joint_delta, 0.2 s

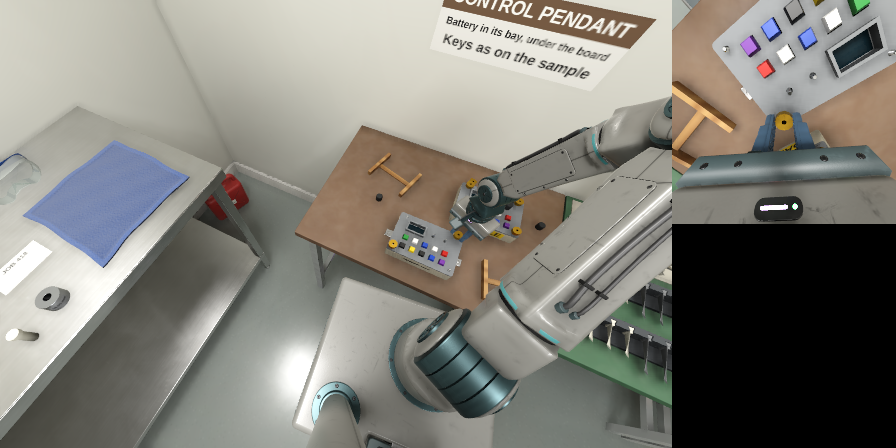R joints 29 41 25 128 -50 21 -107, 439 -52 66, 0 0 -100, 58 82 0, 24. Torso joints 572. Base. Camera -16 172 785, 45 16 -88, 33 -94 0

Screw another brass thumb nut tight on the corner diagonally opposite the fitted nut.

R449486438502592470701494 B500500500
